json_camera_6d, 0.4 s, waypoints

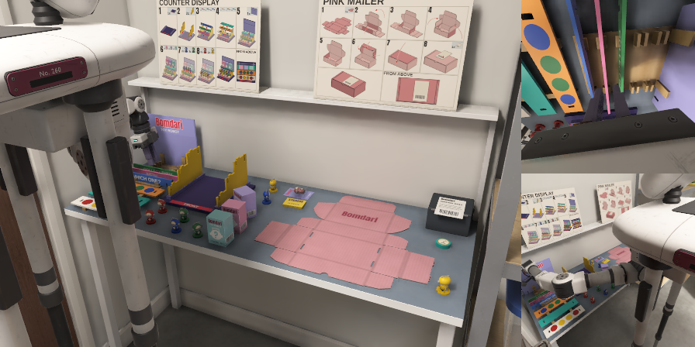R -416 -49 1720, 22 90 37, 32 -43 85, 18. Base. Camera 737, -4 -91 -41
{"arm": {"position": [-0.416, -0.049, 1.720], "rotation": [-0.921, 0.070, 0.384, 0.321, -0.426, 0.846], "gripper": 0.018}, "base": [0.000, 0.000, 0.000]}

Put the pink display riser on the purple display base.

{"arm": {"position": [-0.423, -0.042, 1.724], "rotation": [-0.870, -0.002, 0.494, 0.457, -0.380, 0.804], "gripper": 0.018}, "base": [0.000, 0.000, 0.000]}
